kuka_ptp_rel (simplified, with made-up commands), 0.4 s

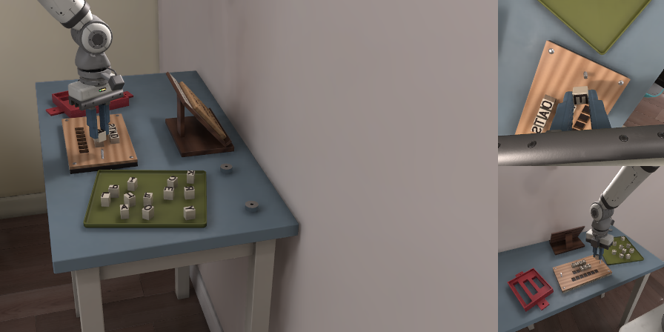R joints -13 18 125 0 37 73, 462 94 939, 0 0 -100, -86 -51 0, 19. Torso joints 496. Base. Camera 368 -1226 1596, 28 82 -49, 95 -30 5

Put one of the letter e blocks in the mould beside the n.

PTP_REL {A1 -10.30, A2 3.65, A3 -4.77, A4 -0.27, A5 1.28, A6 32.81}
GRIP(8.9)
